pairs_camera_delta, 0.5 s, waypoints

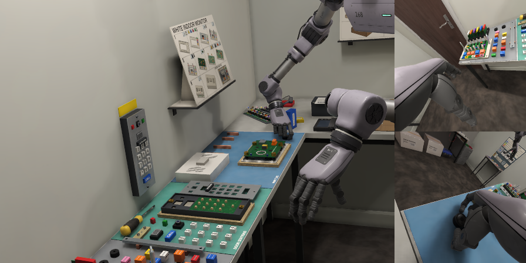R 388 33 2088, 11 95 30, 14 28 -95, 24, tips 15 19 108, 23 74 110, 5 43 74, -11 40 66, -27 38 59. L 257 159 1004, 11 95 30, 93 -21 31, 96, tips 15 12 123, 26 -105 124, 5 -106 125, -16 -106 122, -40 -102 103. Base. Camera 706, -11 -95 -30

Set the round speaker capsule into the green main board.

R: position x=+0 y=+0 z=+0 rotation rx=+0.1 ry=+0.0 rz=+0.0 grip=-9 thumb thumb_x=+0 thumb_y=+6 thumb_z=+0 index index_x=+0 index_y=-5 index_z=+0 middle middle_x=+0 middle_y=+0 middle_z=+0 ring ring_x=+0 ring_y=+0 ring_z=+0 little little_x=+0 little_y=+0 little_z=+0 | L: position x=+0 y=+0 z=+0 | base forward=+0 left=+0 turn_left=+0.0
